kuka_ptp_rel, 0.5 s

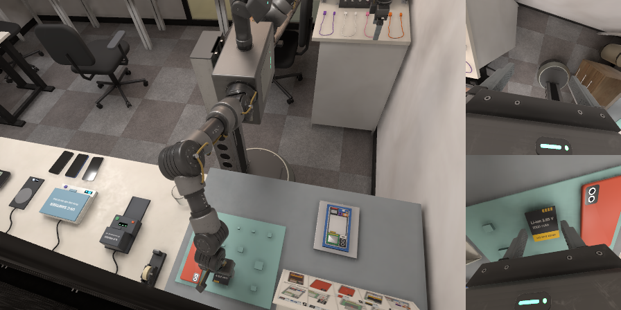R joints 20 119 -80 89 -33 29 -10, 111 -783 41, 0 1 -100, -100 2 0, 67. L joints 139 23 -134 82 -78 46 136, 560 303 302, 0 0 -100, 0 -100 0, 110. Torso joints 717. Base. Camera 364 -984 1128, -26 52 -81, 96 25 -14

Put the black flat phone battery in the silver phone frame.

R: PTP_REL {A1 0.83, A2 -0.93, A3 -1.34, A4 0.08, A5 1.11, A6 -1.35, A7 0.29}
